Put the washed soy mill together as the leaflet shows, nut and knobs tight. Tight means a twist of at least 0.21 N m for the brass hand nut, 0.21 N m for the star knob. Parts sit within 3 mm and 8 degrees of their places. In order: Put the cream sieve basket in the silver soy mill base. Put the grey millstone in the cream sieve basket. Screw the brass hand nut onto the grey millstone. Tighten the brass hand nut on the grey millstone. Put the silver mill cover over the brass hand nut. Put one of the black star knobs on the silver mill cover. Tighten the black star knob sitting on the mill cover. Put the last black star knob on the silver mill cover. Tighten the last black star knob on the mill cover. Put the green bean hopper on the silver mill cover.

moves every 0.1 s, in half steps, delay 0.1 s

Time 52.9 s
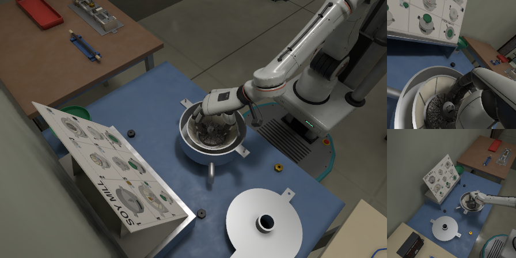C556 R529695377499600500402499520062t521524677i534609678m509606678r486558586l469556579e634589439

R502452500t500503500r500500503l500500502
R500448502t500505500r500500503l500500503
R500458502t500504500i500499500r500500503
R502472502r500500503
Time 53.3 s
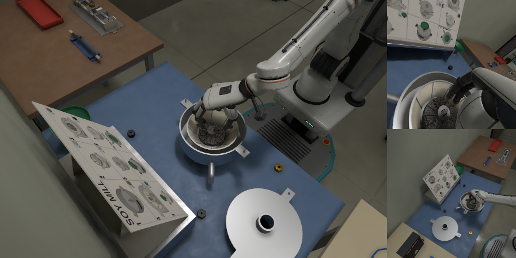C556 R529685377499600500402499520060t521525677i534607678m509607678r486557590l469556583e636588441

R500486500r500500503l501499501
R500494500
hold
hold
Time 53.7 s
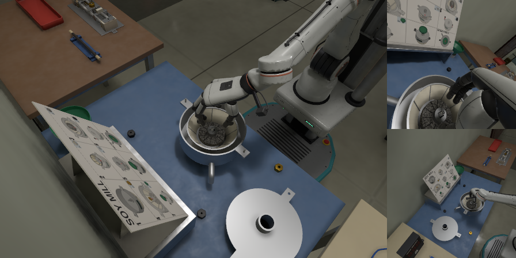C556 R529682377499600500402499520059t521526677i534606678m509607678r486557594l470555585e637588441

Rt500499500i500501500m500499500
Rt500492501i498511502m499489495
Rt499477502i494521502m499464471
Rt500467500i491534499m499460448
Rt500469498i492529497m500471441
